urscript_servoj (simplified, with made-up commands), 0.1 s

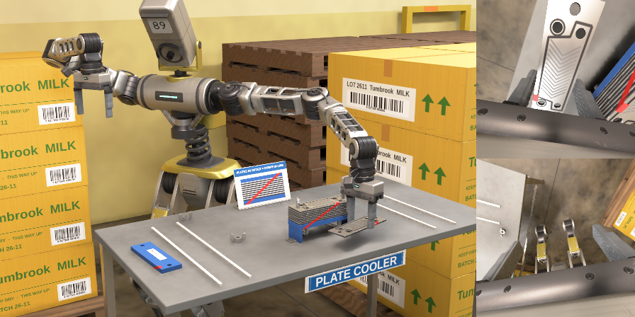R joints 123 25 -94 94 -60 98 -110, 397 -68 328, 0 0 -100, 0 -100 0, 110. L joints 55 94 -80 50 108 -73 -64, 226 736 58, 0 0 -100, -29 -96 0, 57. Torso joints 387. Base. Camera 1770 1291 658, -82 -51 -25, -52 85 -2
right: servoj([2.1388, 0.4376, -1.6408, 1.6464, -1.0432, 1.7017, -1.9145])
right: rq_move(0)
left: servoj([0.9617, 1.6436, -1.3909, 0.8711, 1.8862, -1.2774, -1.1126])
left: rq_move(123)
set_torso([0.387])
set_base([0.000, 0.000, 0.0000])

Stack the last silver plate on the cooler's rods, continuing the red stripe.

right: servoj([2.1389, 0.4389, -1.6407, 1.6478, -1.0432, 1.7014, -1.9143])
left: servoj([0.9914, 1.6793, -1.3221, 0.9086, 1.8222, -1.3524, -1.0874])
left: rq_move(165)
